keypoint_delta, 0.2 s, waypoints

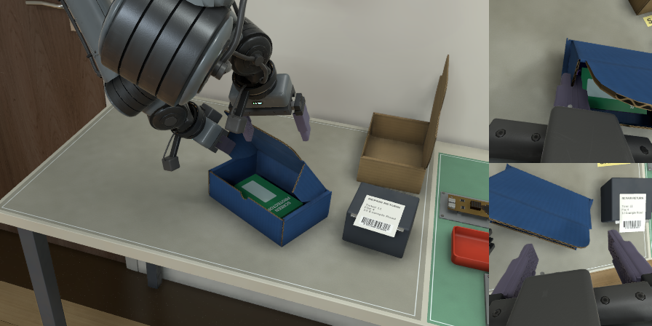R 72 502 833, 31 89 33, 93 -22 -29, 94. L -18 621 968, 53 70 49, 67 1 -74, 2. Base. Camera 1540, 2 57 82, 100 -3 0

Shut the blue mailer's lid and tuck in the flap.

R509479539491510476496505501 L500500500497500504503500498 B500500500
